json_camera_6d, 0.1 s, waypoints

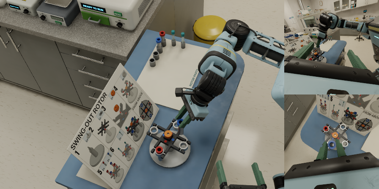R 141 97 1358, -43 64 63, -29 -76 58, 27. L 289 218 1130, -9 -76 64, 96 10 26, 110. Base. Camera 2296, -11 -58 -81
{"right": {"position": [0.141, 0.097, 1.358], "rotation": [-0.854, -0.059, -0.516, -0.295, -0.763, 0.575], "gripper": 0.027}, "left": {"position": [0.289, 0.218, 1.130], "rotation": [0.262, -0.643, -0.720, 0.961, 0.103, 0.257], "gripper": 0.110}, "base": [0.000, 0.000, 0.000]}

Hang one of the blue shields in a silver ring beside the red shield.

{"right": {"position": [0.147, 0.123, 1.344], "rotation": [-0.852, -0.054, -0.521, -0.304, -0.759, 0.576], "gripper": 0.019}, "left": {"position": [0.289, 0.218, 1.130], "rotation": [0.262, -0.643, -0.720, 0.961, 0.103, 0.258], "gripper": 0.110}, "base": [0.000, 0.000, -0.001]}
